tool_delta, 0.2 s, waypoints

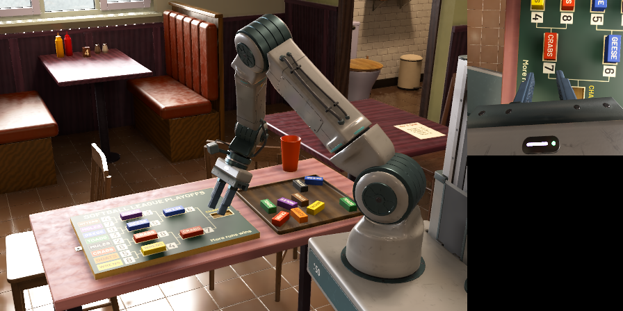R -50 666 1315, -41 88 -26, -55 -1 84, 36. Base. Camera 748, 0 37 93, 100 1 0

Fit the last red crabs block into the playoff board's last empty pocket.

R454487471507499488500 B500500500
